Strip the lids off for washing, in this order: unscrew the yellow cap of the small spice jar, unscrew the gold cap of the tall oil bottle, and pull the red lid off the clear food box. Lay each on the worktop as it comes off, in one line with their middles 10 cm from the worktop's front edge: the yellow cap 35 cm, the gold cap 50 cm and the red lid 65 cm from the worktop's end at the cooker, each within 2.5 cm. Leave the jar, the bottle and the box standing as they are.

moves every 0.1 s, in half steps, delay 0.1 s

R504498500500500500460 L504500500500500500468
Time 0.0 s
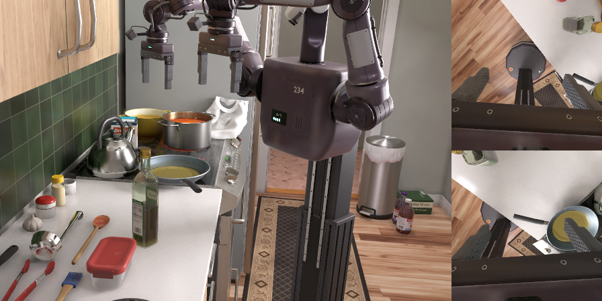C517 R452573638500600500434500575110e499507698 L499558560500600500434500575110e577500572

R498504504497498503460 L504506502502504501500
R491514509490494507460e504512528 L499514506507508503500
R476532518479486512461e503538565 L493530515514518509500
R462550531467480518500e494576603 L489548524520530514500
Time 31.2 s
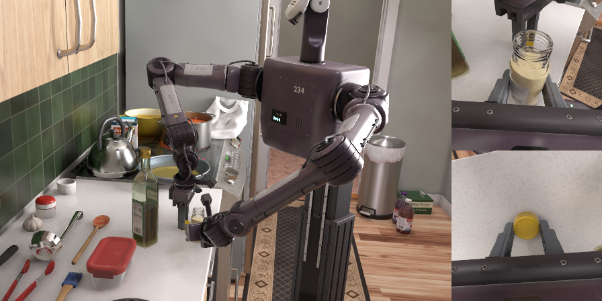C517 R477678617500600500485500401038e453568673 L488670591469543585594500534042e568587519

hold
hold
hold
hold
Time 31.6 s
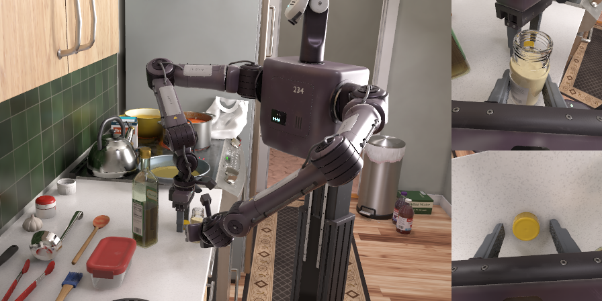C517 R477679617500600500485500401067e453569673 L487670591469543585594500534042e568587519

hold
hold
hold
R502496501
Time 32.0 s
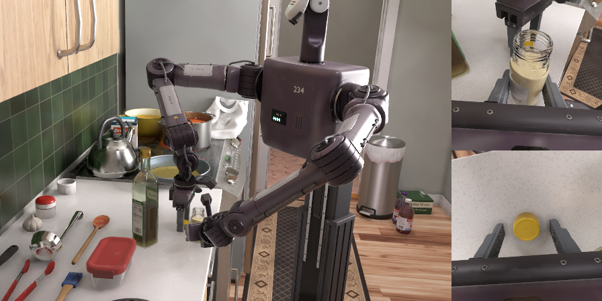C517 R477679617499600500485500401067e453569673 L488670591469543585594500534042e568587519

R502488501
R504478500
R504460500498502499500
R503444497498508499500
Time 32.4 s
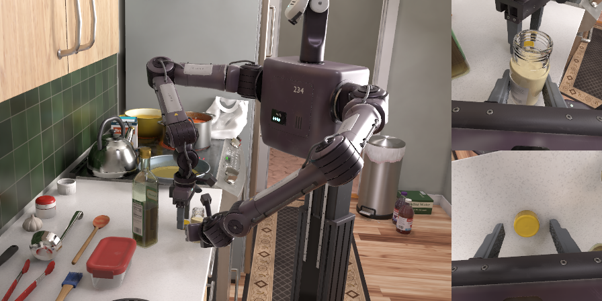C517 R477676617500600500484500401067e453568674 L487670591469543585594500534042e568587519

R509442486494526499500
R514446475489548499500e503480508
R519450465483570499500
R523454455478586496500
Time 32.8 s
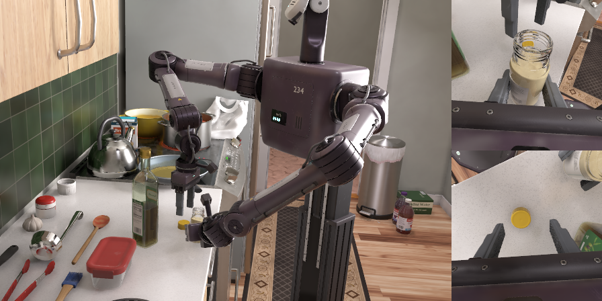C517 R478664613499600493458494409067e454563678 L487670591469543585594500534042e568587519

R525454450476592491500
R529450447475594486500e499496497
R534438445473594481500e501486489
R539432445474588479500
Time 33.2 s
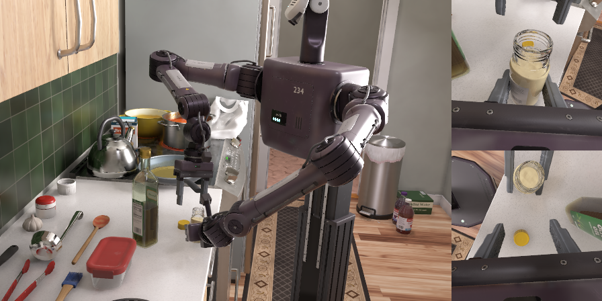C517 R484653602496597477409487460067e454563680 L487670591469543585594500534042e568587519

R534444450479574479500
R529468456482558481500
R518500466488534488500
R505528476495514496500
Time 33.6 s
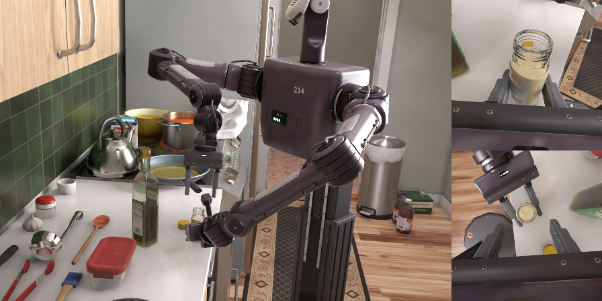C517 R490643591495593464401499511067e454561675 L488670591469543585594500534042e569587519

R499542482
R499540484e497518477
R501530489e499512484
R503518495e500506491
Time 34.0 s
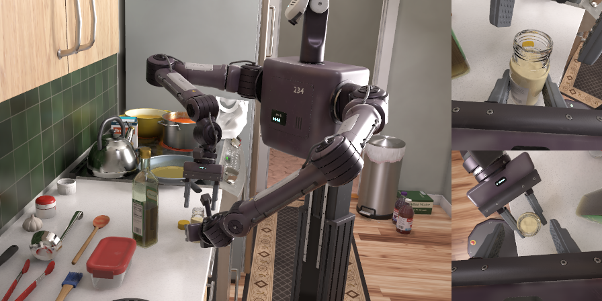C517 R490652587495593464401500514067e453565670 L487670591469543585594500534042e568587519

Re500502496
R503500499
hold
R502498501
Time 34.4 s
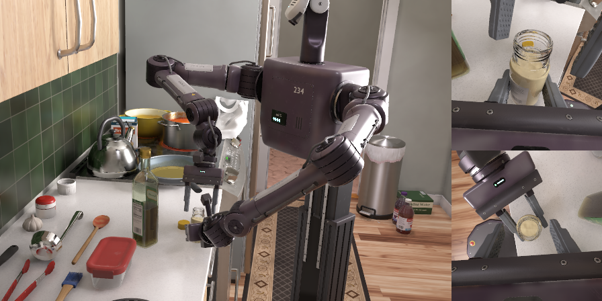C517 R490654587495593464401500514067e453565669 L488670591469543585594500534042e569587519

hold
hold
R502498501500500500460
R502498501500500500460
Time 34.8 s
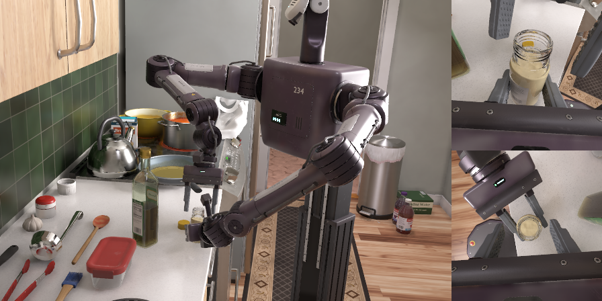C517 R490653587495593464401500514067e453565669 L487670591469543585594500534042e569587519

R502498501500500500460
hold
hold
R504500502500500500460
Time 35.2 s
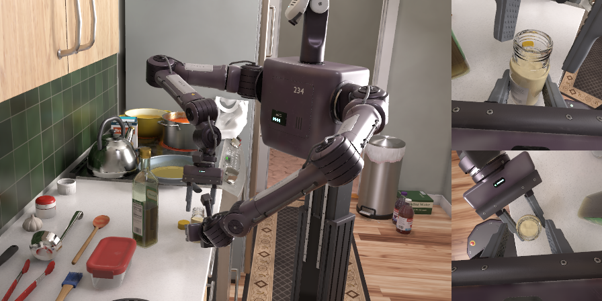C517 R490653587495593464401500514047e453565669 L488670591469543585594500534042e569587519

R504500502500500500460
hold
hold
R506498501498500499500
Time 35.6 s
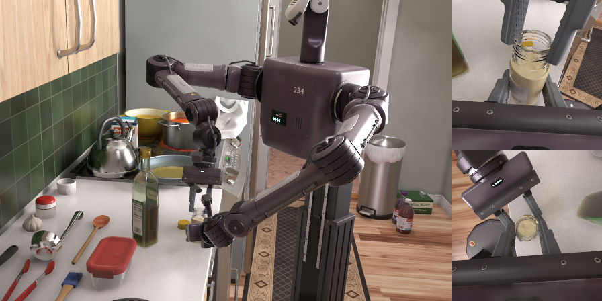C517 R490654587494593464401499514033e453565669 L488670591469543585594500534042e569587519

hold
hold
hold
hold
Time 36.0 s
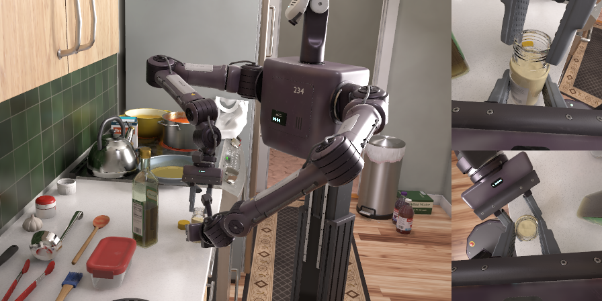C517 R490653587494593464401499514032e453565669 L488670591469543585594501534042e569587519

L500496500500500500536
hold
hold
hold
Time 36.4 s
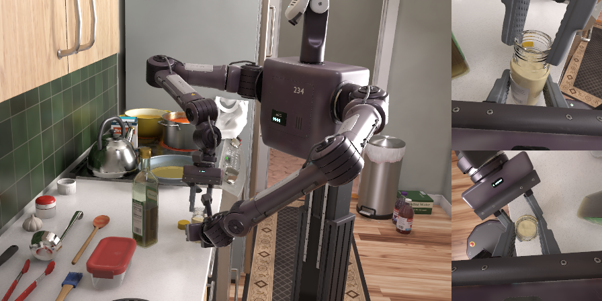C517 R490653587495593463401500514032e453565669 L488670591469543585594501533052e569587519

hold
hold
L504500502
hold
